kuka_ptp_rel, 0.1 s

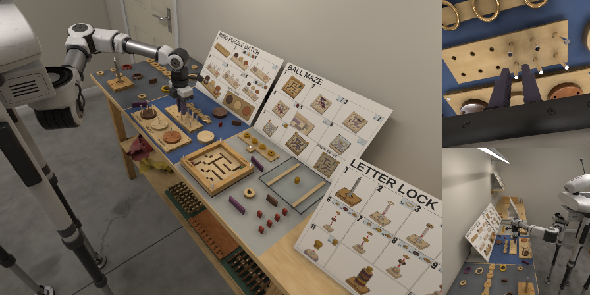R joints -63 103 91 118 79 83 126, 668 30 63, 0 0 -100, 0 -100 0, 17. Torso joints 612. Base. Camera 181 -800 696, 49 57 -66, 78 -63 4

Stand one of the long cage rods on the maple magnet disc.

; hold
